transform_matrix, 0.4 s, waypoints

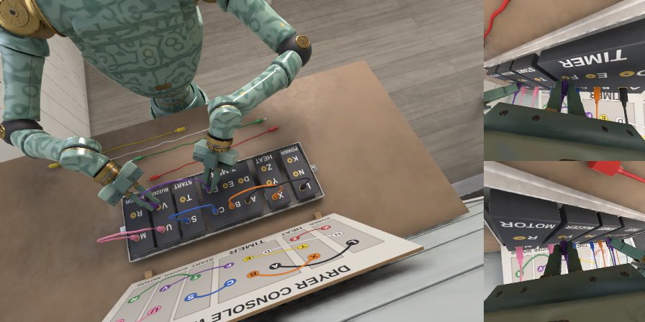R 592 -96 908, 64 49 -59, -61 79 0, 12. L 592 68 907, 56 -44 -70, 62 78 0, 13. Base. Camera 790 113 1534, -36 10 -93, 31 95 -2
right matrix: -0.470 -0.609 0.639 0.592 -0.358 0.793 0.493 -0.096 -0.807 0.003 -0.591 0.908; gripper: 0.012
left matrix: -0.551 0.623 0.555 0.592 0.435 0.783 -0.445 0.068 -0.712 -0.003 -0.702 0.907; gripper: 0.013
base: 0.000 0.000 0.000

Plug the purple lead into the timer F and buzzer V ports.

right matrix: -0.470 -0.609 0.639 0.593 -0.358 0.793 0.493 -0.096 -0.807 0.003 -0.591 0.905; gripper: 0.000
left matrix: -0.557 0.623 0.550 0.592 0.439 0.783 -0.442 0.069 -0.705 -0.005 -0.709 0.903; gripper: 0.000
